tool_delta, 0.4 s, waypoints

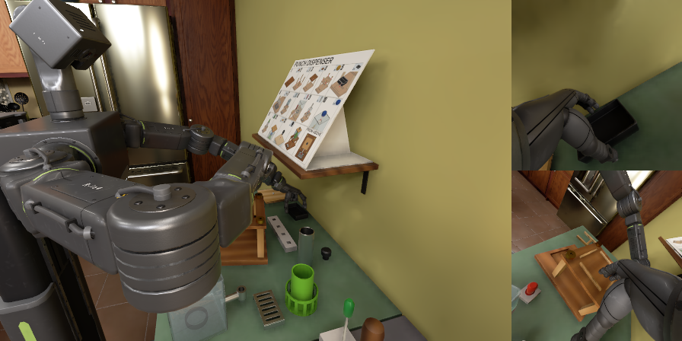R -50 339 571, 0 100 0, -29 0 96, 81, tips 13 -18 99, 18 96 101, 3 98 101, -11 98 98, -24 95 80. L 155 523 917, 14 98 -17, -93 7 -35, 70, tips 13 2 105, 20 -80 105, 5 -80 105, -8 -33 56, -18 -33 50. Base. Camera 549, -1 36 93, 100 2 0

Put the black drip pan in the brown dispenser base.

R500500500t500499500i500502498m500500501r500500501l500500500 L499500504500500500499t500497500i500502500m500502500r500500500l500500500 B500500500
